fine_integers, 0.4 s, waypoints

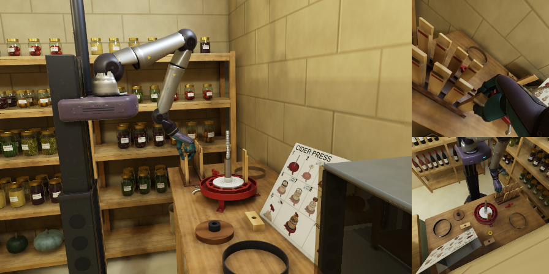R 362 153 138, 0 0 -100, 100 -1 0, 12, tips 15 32 124, 23 59 125, 7 58 126, -10 40 65, -22 39 59. Base. Camera 199 -1204 515, 19 96 -20, 98 -20 -3
36220,15328,13824,-22316,-22068,29,1152,1533,3206,12427,2311,5912,12549,652,5805,12556,-985,3992,6539,-2166,3921,5877,0,0,0

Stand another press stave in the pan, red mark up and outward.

36246,15309,18289,-22367,-22019,34,0,1528,3526,12356,2319,5782,12446,642,5602,12485,-985,4041,6299,-2106,3918,5766,0,-3,0
